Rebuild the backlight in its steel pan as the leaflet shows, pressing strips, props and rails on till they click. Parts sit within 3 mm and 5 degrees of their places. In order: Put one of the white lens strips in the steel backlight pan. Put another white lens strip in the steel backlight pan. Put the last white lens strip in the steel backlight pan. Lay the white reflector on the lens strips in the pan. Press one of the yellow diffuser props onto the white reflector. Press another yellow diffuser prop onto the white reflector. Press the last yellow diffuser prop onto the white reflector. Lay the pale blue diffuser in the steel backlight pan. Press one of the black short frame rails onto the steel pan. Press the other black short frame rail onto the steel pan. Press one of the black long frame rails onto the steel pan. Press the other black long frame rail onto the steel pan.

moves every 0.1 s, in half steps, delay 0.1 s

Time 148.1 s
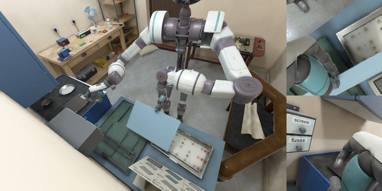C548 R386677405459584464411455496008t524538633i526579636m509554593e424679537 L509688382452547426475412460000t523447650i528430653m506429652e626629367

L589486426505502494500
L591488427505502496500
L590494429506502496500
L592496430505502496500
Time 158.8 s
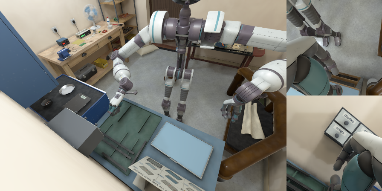C548 R427696383469583455466446423002t524542633i527574635m509554593e417669539 L630695365506588454522453414025t521465653i530419655m506419655e718607424

R553532466520462505500e475468465
R551536465518460505500
R547534465519460503500
R549536466520460501500
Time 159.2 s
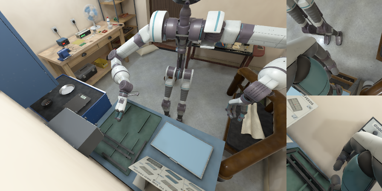C548 R438703376476588459491455411002t524542633i527574635m509554593e413664531 L633694365507589454525454415025t521465653i530419655m506419655e719607426

R550532467518462500500
R550534467518462500500 L502500501
R550536467518460500500
R547538465517460497500
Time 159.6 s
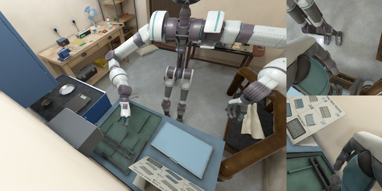C548 R448710370485592465515467407002t524542633i527574635m509554593e410659520 L634694366507589454525454415025t521465653i530419655m506419655e719607426

R545540465515460497500
R544540466516460495500
R546538467516458495500
R546538467514458494500
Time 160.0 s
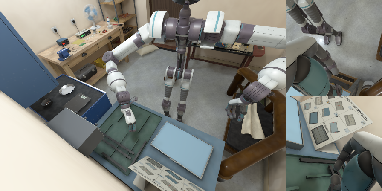C548 R458719363495596472540476412002t524542633i527574635m509554593e409653506 L633694365507589454525454415025t521465653i530419655m506419655e719607426

R544540466513460493500
R544542466511460492500
R542542465511460492500
R542544465509460491500
